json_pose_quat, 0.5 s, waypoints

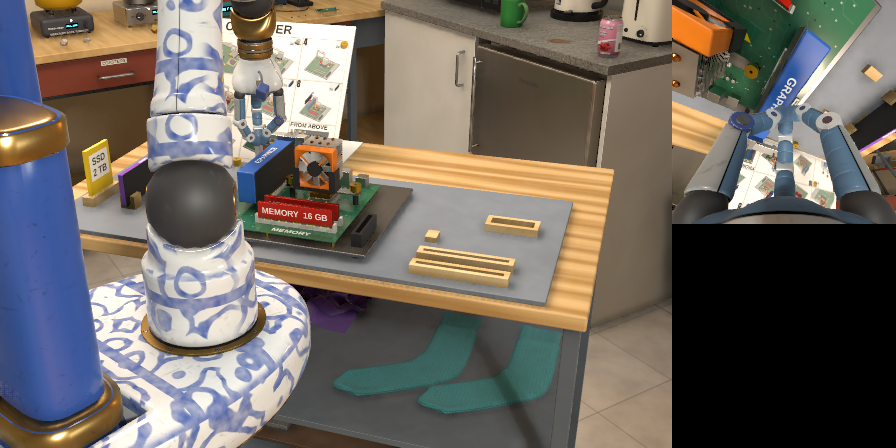R 449 297 136, 2 2 -100, -38 92 1, 0, tips 0 -3 144, 5 5 145, -5 5 145. Base. Camera -520 -761 638, 67 61 -43, 67 -74 -2
{"arm": {"position": [0.449, 0.297, 0.136], "rotation": [0.014, -0.194, 0.981, 0.009], "gripper": 0.000, "thumb": [0.000, -0.003, 0.144], "index": [0.005, 0.005, 0.145], "middle": [-0.005, 0.005, 0.145]}, "base": [0.000, 0.000, 0.000]}

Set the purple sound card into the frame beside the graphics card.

{"arm": {"position": [0.368, 0.468, 0.149], "rotation": [0.138, -0.189, 0.972, 0.028], "gripper": 0.050, "thumb": [0.000, -0.032, 0.146], "index": [0.029, 0.017, 0.147], "middle": [-0.028, 0.017, 0.147]}}
